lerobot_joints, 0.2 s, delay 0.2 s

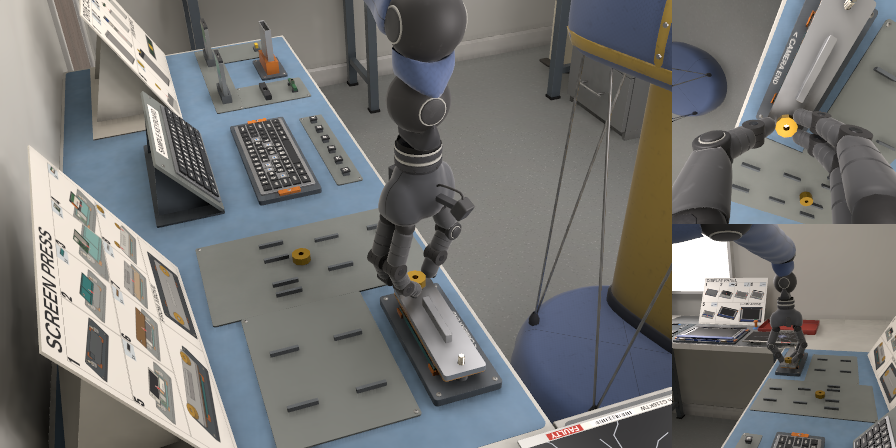R joints 95 5 -103 87 -78 5 164, 749 154 60, 0 -1 -100, 99 14 0, 22, tips 0 -23 176, 15 21 177, -15 23 178. Torso joints 681. Camera 1212 802 703, -38 -73 -57, -86 50 -7
{"j1.pos": 95.3, "j2.pos": 4.9, "j3.pos": -102.9, "j4.pos": 87.1, "j5.pos": -78.2, "j6.pos": 5.5, "j7.pos": 163.9, "grip.pos": 15, "thumb_x.pos": 0.0, "thumb_y.pos": -22.8, "thumb_z.pos": 175.9, "index_x.pos": 15.2, "index_y.pos": 21.2, "index_z.pos": 177.4, "middle_x.pos": -15.2, "middle_y.pos": 22.7, "middle_z.pos": 177.7, "t1.pos": 680.5}

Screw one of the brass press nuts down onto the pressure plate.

{"j1.pos": 99.8, "j2.pos": 4.3, "j3.pos": -108.2, "j4.pos": 88.1, "j5.pos": -73.2, "j6.pos": 10.2, "j7.pos": 122.7, "grip.pos": 17, "thumb_x.pos": 0.0, "thumb_y.pos": -25.5, "thumb_z.pos": 175.8, "index_x.pos": 15.2, "index_y.pos": 23.4, "index_z.pos": 177.2, "middle_x.pos": -15.2, "middle_y.pos": 23.8, "middle_z.pos": 177.5, "t1.pos": 681.3}
